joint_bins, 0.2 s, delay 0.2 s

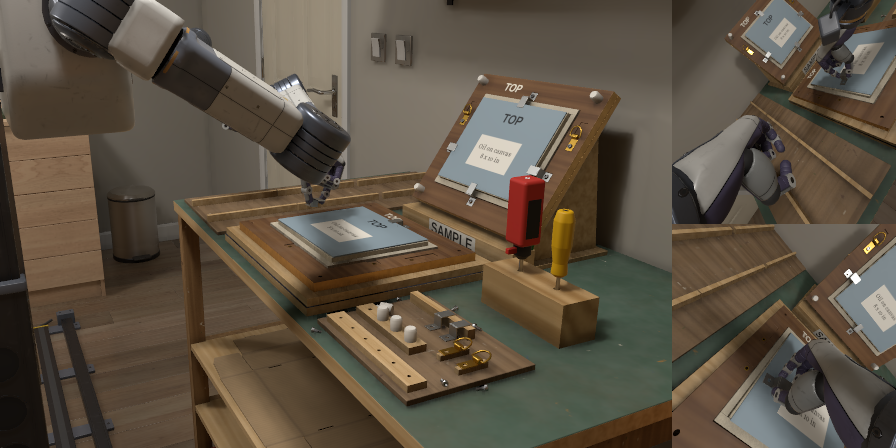R joints 54 8 -75 90 30 -90 67, 512 63 105, -18 -6 -98, 98 10 -19, 5, tips 16 33 124, 16 61 125, 7 44 69, -10 41 61, -21 40 55. L joints 9 80 -20 125 67 -51 15, 451 322 202, 0 0 -100, -90 43 0, 5, tips 18 -33 106, 18 -61 108, 6 -43 74, -10 -40 66, -22 -39 60. Torso joints 821. Base. Camera -100 -1201 493, 44 85 -30, 89 -46 0

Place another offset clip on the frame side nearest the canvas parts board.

126 121 126 118 124 130 132 0 128 128 128 128 128 128 128 128 128 128 128 128 128 128 128 127 129 128 128 129 129 127 14 128 128 128 128 128 128 128 128 128 128 128 128 128 128 128 128 128 128 128
